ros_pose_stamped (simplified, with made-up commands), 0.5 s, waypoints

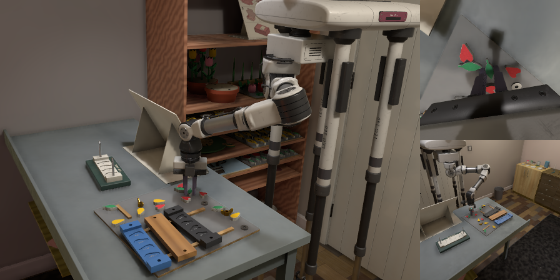R 601 18 23, 0 0 -100, -88 47 0, 17. Base. Camera 1135 1133 677, -45 -82 -35, -88 47 3
pose: {position: {x: 0.6009, y: 0.0183, z: 0.0234}, orientation: {x: 0.515, y: -0.857, z: 0.001, w: 0.000}}
gripper: {position: 0.0167}
base: {forward: 0.0000, left: 0.0000, turn_left: 0.000}

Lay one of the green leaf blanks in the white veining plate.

pose: {position: {x: 0.6155, y: 0.0024, z: 0.0518}, orientation: {x: 0.487, y: -0.873, z: 0.001, w: 0.000}}
gripper: {position: 0.0121}
base: {forward: -0.0001, left: 0.0002, turn_left: 0.000}
